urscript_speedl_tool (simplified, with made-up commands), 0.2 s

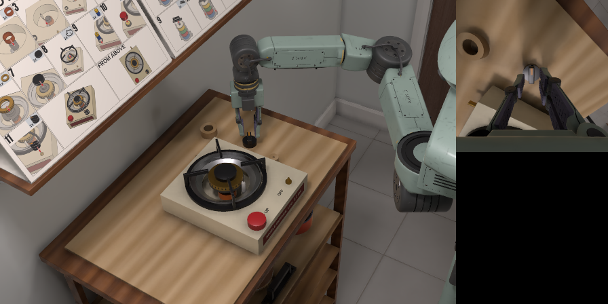R -16 1106 1246, 0 100 -1, 100 0 5, 28. Base. Camera 1172, -5 69 72, 100 7 0

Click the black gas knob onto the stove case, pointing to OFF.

speedl(in_tool([0.000, 0.000, 0.000, 0.01, 0.00, -0.02]), a=5)
rq_move(196)
set_base([0.000, 0.000, 0.00])
